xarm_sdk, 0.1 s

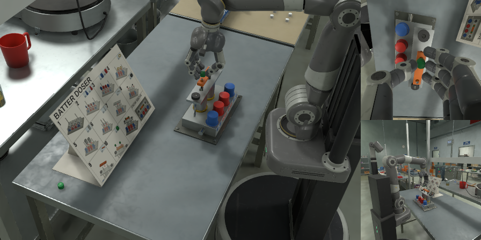R 423 -25 1054, 5 0 -100, 98 -19 5, 14, tips 0 -19 175, 30 13 177, 0 19 179, -30 14 177. Base. Camera 371 1246 2017, 7 -72 -69, -99 -13 3
arm.set_servo_cartesian([422.6, -24.7, 1053.9, 177.0, -0.3, 79.1])
arm.set_gripper_position(80)
arm.move_thumb(0.0, -19.0, 175.2)
arm.move_index(30.3, 13.3, 177.4)
arm.move_middle(0.0, 18.5, 178.5)
arm.move_ring(-30.3, 13.7, 177.4)
base.move(0.0, 0.0, 0.0)

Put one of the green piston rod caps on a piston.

arm.set_servo_cartesian([424.0, -31.0, 1042.7, 176.5, 0.2, 79.1])
arm.set_gripper_position(1)
arm.move_thumb(0.0, -15.4, 174.1)
arm.move_index(30.3, 13.7, 177.3)
arm.move_middle(0.0, 13.2, 177.1)
arm.move_ring(-30.3, 14.1, 177.3)
